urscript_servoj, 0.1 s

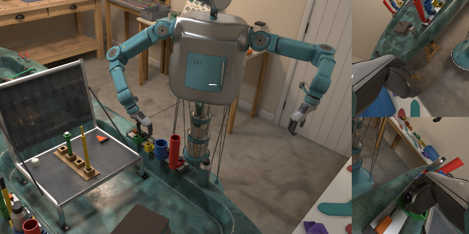R joints 10 57 -39 103 80 -46 -54, 328 -255 29, 0 0 -100, 32 95 0, 21, tips 6 28 123, 25 64 126, 5 64 125. L joints 28 87 -30 104 94 -69 -26, 364 459 245, -24 20 -95, -73 61 31, 40, tips 15 -19 124, 24 -74 125, 6 -74 126. Torso joints 466. Base. Camera 1652 123 1066, -82 -14 -55, -21 98 6
servoj([0.1673, 0.9925, -0.6878, 1.7947, 1.3952, -0.8106, -0.9492]) # right
rq_move(199) # right
set_thumb([0.006, 0.028, 0.123]) # right
set_index([0.025, 0.064, 0.126]) # right
set_middle([0.005, 0.064, 0.125]) # right
servoj([0.4821, 1.5190, -0.5258, 1.8129, 1.6485, -1.2062, -0.4576]) # left
rq_move(149) # left
set_thumb([0.015, -0.019, 0.124]) # left
set_index([0.024, -0.074, 0.125]) # left
set_middle([0.006, -0.074, 0.126]) # left
set_torso([0.466])
set_base([0.000, 0.000, 0.0000])

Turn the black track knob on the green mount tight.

servoj([0.2901, 0.9432, -0.7404, 1.6841, 1.5450, -1.0217, -1.2920]) # right
rq_move(185) # right
set_thumb([0.008, 0.025, 0.123]) # right
set_index([0.023, 0.067, 0.125]) # right
set_middle([0.005, 0.068, 0.125]) # right
servoj([0.4808, 1.5220, -0.5263, 1.8142, 1.6511, -1.2033, -0.4581]) # left
set_thumb([0.016, -0.020, 0.124]) # left
set_middle([0.006, -0.073, 0.125]) # left
